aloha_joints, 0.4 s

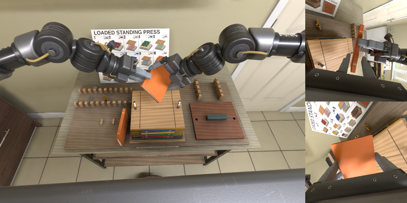R joints 86 38 -96 117 -39 -16 7, 527 -59 269, 32 63 -71, -33 -63 -71, 105. L joints 76 34 -78 114 -47 -5 148, 502 4 305, 13 -77 -63, -32 -63 70, 34. Torso joints 860. Base. Camera 121 -4 722, 55 -3 -84, -6 -100 0
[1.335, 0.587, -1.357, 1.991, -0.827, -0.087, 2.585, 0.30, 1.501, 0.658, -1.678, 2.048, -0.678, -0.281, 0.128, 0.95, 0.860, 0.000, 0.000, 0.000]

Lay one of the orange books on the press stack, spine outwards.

[1.337, 0.648, -1.359, 1.961, -0.826, 0.110, 2.306, 0.34, 1.544, 0.574, -1.706, 2.006, -0.854, -0.332, 0.465, 0.85, 0.860, 0.000, 0.000, 0.000]
